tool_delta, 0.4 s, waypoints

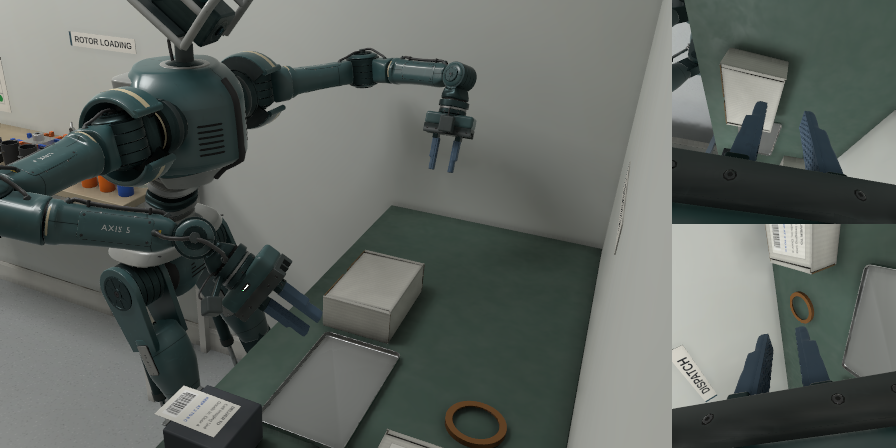R -28 548 793, 81 57 -14, -56 82 11, 24. L 262 512 1383, -16 93 -33, 91 0 -41, 34. Base. Camera 1592, 1 44 90, 100 -3 0

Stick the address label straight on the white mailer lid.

R500501499500500500500 L499499500500500500500 B433514422
